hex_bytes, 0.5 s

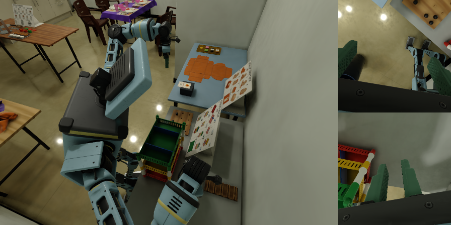R 87 712 199, -1 100 1, 12 1 -99, 22. L -23 587 983, 0 100 0, 12 0 -99, 110. Base. Camera 1070, 0 75 66, 100 0 0

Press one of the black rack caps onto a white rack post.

800800800800800800CD780080080080080080000077990F738
